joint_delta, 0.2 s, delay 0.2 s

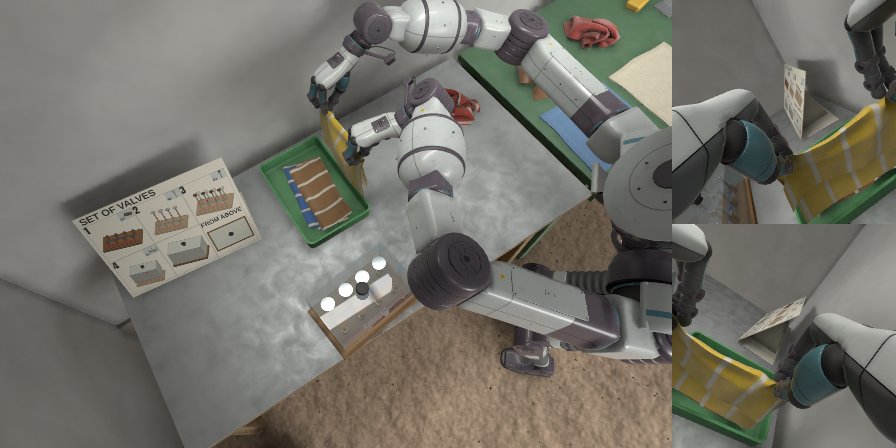R joints 129 48 -75 77 105 -58 -20, 926 -230 271, 17 19 -97, 66 71 25, 0, tips 21 46 154, 29 65 155, 5 62 154. L joints 150 9 -103 94 63 -103 117, 803 -96 261, 30 13 -95, -76 -57 -32, 0, tips 21 -47 154, 27 -65 155, 7 -63 154. Torso joints 291. Base. Camera 611 542 1268, 17 -39 -91, -96 -27 -6

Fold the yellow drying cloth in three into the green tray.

R502553499541520481490500t503533486i499478490m501491495 L493474523524512485556500t504468487i502522490m500507496 B500500500
